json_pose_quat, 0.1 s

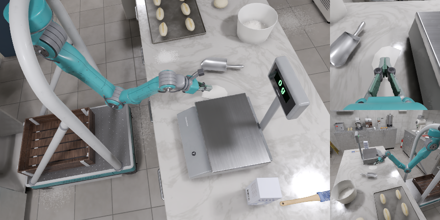R 941 -186 962, 81 4 -59, 5 -100 0, 0. Camera 737 -788 1930, -2 48 -88, 98 -15 -10
{"arm": {"position": [0.941, -0.186, 0.962], "rotation": [0.013, -0.891, -0.024, -0.452], "gripper": 0.000}}

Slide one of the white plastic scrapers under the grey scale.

{"arm": {"position": [0.941, -0.186, 0.954], "rotation": [0.008, -0.889, -0.021, -0.457]}}
